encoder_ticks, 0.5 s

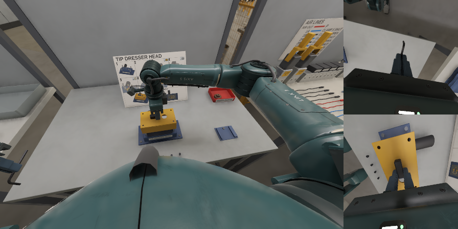R joints 82 16 -88 92 -98 90 -14, 443 -7 997, 1 0 -100, 100 1 1, 16. L joints 91 103 -89 129 -89 91 -154, 277 422 1048, 0 0 -100, -1 100 0, 4. Torso joints 474. Base. Head -10 50. Camera 105 -13 1398, 63 -11 -77, -17 -99 0
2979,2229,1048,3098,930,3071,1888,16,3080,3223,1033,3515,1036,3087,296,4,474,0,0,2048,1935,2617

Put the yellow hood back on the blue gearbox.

2947,2227,1024,3085,898,3038,1882,0,3080,3224,1033,3516,1036,3087,296,0,475,0,0,2048,1934,2616
